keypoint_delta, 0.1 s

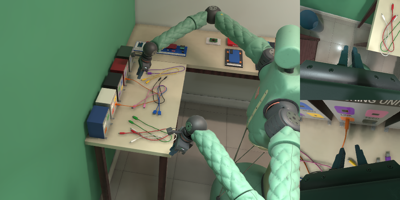R -60 1303 1635, -34 94 -5, -16 -1 99, 29. L 113 1167 916, -42 90 8, 18 0 98, 12. Base. Camera 1366, 1 68 73, 100 -1 0

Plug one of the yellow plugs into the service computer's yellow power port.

R527506510513501487496501483 L500500500 B500500500
